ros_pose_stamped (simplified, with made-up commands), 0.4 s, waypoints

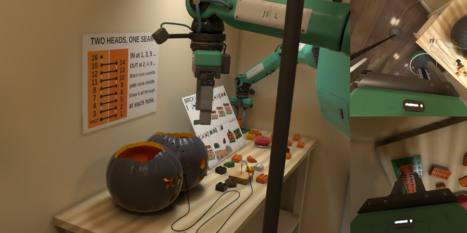R 248 -931 820, 1 1 -100, -83 56 0, 30. L 566 417 1164, 0 0 -100, 0 -100 0, 110. Base. Camera 636 1219 1345, -2 -97 -24, -100 1 5
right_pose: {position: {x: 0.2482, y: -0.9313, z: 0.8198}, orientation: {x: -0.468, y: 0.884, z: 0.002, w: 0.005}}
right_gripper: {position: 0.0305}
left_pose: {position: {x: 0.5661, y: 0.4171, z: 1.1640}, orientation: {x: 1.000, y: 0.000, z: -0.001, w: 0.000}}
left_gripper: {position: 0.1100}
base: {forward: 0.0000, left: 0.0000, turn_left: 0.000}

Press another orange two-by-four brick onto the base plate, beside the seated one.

right_pose: {position: {x: 0.2502, y: -0.9293, z: 0.7998}, orientation: {x: -0.472, y: 0.881, z: 0.003, w: 0.004}}
right_gripper: {position: 0.0002}
left_pose: {position: {x: 0.5659, y: 0.4175, z: 1.1641}, orientation: {x: 1.000, y: 0.000, z: -0.001, w: 0.001}}
base: {forward: 0.0000, left: 0.0003, turn_left: 0.001}
